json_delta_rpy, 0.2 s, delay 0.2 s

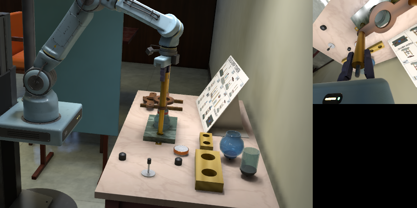R 587 -45 266, 0 0 -100, 36 93 0, 25. Camera 671 -1547 702, -7 94 -35, 99 10 7

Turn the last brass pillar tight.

{"arm": {"position": {"x": 2.6, "y": -4.6, "z": -0.1}, "rotation": {"roll": 0.0, "pitch": 0.0, "yaw": -24.1}, "grip": 0.00}}
